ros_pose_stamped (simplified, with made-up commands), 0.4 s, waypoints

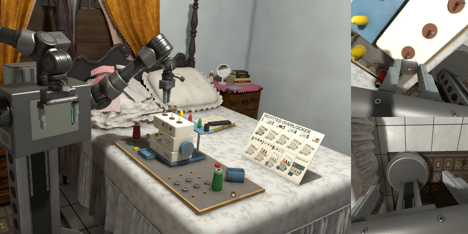R 370 -110 1119, 0 0 -100, 0 -100 0, 110. L 123 674 1023, 1 -1 -100, 31 -95 1, 30. Base. Camera 1430 -672 1529, -64 70 -30, 72 69 7
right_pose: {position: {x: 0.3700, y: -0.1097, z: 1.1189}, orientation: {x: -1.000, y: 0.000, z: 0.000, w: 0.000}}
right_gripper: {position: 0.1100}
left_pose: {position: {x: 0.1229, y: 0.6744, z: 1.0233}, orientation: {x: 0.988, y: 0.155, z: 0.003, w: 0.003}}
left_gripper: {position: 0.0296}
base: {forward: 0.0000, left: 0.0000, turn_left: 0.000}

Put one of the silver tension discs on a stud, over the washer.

right_pose: {position: {x: 0.3712, y: -0.1097, z: 1.1185}, orientation: {x: -1.000, y: 0.000, z: 0.000, w: 0.000}}
left_pose: {position: {x: 0.1187, y: 0.6763, z: 1.0202}, orientation: {x: 0.988, y: 0.154, z: 0.000, w: 0.005}}
left_gripper: {position: 0.0000}
base: {forward: 0.0000, left: 0.0000, turn_left: 0.001}
